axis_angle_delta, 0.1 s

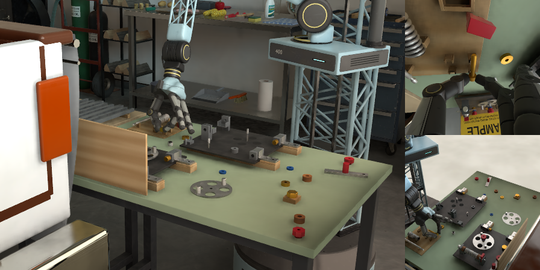R 686 -105 40, 40 27 -88, -34 93 13, 9, tips 0 -18 175, 30 104 173, 0 14 177, -30 105 172. Base. Camera 1804 1549 674, -59 -75 -32, -79 61 2

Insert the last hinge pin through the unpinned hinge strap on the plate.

position: -0.1 0.4 1.9; gripper: 0.0; thumb: 0.0 2.6 -1.3; index: 0.0 0.5 -0.3; middle: 0.0 -3.9 -2.3; ring: 0.0 -0.5 0.3
